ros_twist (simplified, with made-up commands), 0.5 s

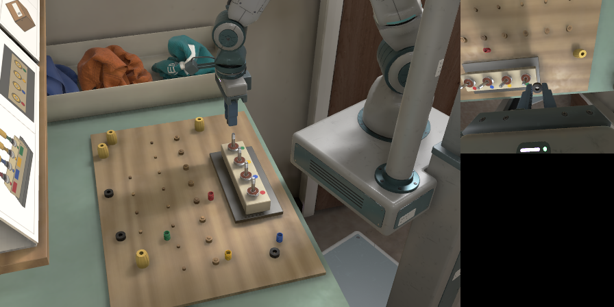R 302 292 124, -1 0 -100, 93 -37 -1, 19. Base. Camera -543 916 867, 63 -46 -63, -59 -81 0

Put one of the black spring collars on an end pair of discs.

twist: {linear: {x: -0.044, y: 0.022, z: -0.007}, angular: {x: 0.00, y: 0.00, z: 0.00}}
gripper: {position: 0.013}
cmd_vel: {linear: {x: 0.000, y: 0.000}, angular: {z: 0.000}}
